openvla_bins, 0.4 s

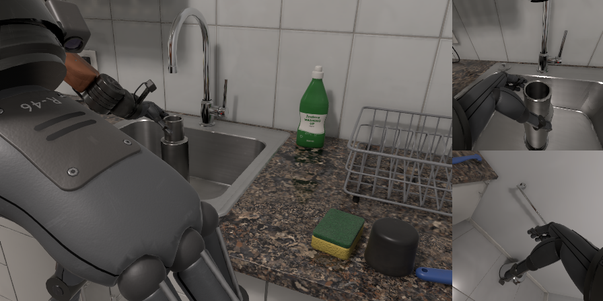R -36 84 163, -1 91 41, 91 18 -37, 81, tips 13 -10 103, 18 89 104, 3 90 105, -11 90 102. L -156 -69 984, 68 59 43, 18 43 -89, 81, tips 13 12 103, 17 -91 104, 4 -90 106, -10 -89 102. Camera 405, 1 -91 -41

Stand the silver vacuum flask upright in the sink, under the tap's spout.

128 128 128 128 128 128 255 128 128 128 128 128 128 128 128 128 128 128 128 92 110 99 128 128 128 255 127 127 128 128 128 128 128 128 128 128 128 128
